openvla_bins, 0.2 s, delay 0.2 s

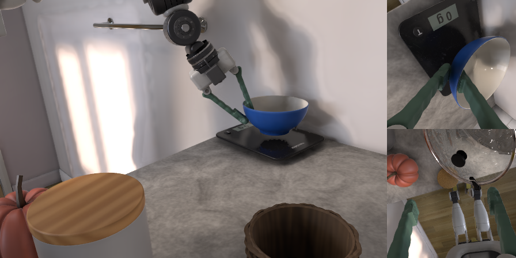R -447 -38 384, 8 93 35, -83 26 -49, 124. L 125 -32 839, 60 73 31, 79 -58 -17, 4. Camera 359, -8 -93 -36

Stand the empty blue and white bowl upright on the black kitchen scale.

128 128 128 128 128 128 255 128 135 133 128 128 128 0
